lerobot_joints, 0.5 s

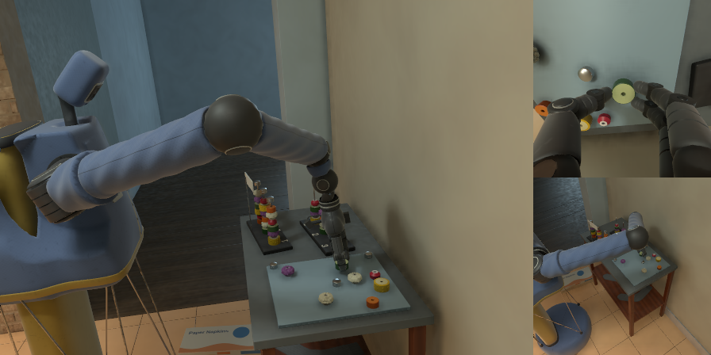R joints 113 30 -124 101 -64 7 80, 825 -178 58, 14 -3 -99, 19 98 0, 32, tips 0 -27 176, 15 27 178, -15 26 177. Torso joints 612. Base. Camera 556 -1371 736, 5 95 -31, 99 -8 -9
{"j1.pos": 113.3, "j2.pos": 29.9, "j3.pos": -123.8, "j4.pos": 101.1, "j5.pos": -63.9, "j6.pos": 7.3, "j7.pos": 79.6, "grip.pos": 21, "thumb_x.pos": 0.0, "thumb_y.pos": -27.4, "thumb_z.pos": 176.4, "index_x.pos": 15.2, "index_y.pos": 27.1, "index_z.pos": 177.8, "middle_x.pos": -15.2, "middle_y.pos": 26.3, "middle_z.pos": 177.3, "t1.pos": 612.2, "forward.pos": 0.0, "left.pos": 0.0, "turn_left.pos": 0.0}

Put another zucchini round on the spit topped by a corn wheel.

{"j1.pos": 119.1, "j2.pos": 25.0, "j3.pos": -120.6, "j4.pos": 99.0, "j5.pos": -67.0, "j6.pos": 14.8, "j7.pos": 75.3, "grip.pos": 11, "thumb_x.pos": 0.0, "thumb_y.pos": -19.4, "thumb_z.pos": 174.0, "index_x.pos": 15.2, "index_y.pos": 20.7, "index_z.pos": 176.2, "middle_x.pos": -15.2, "middle_y.pos": 21.7, "middle_z.pos": 176.8, "t1.pos": 612.5, "forward.pos": 0.0, "left.pos": 0.0, "turn_left.pos": 0.0}
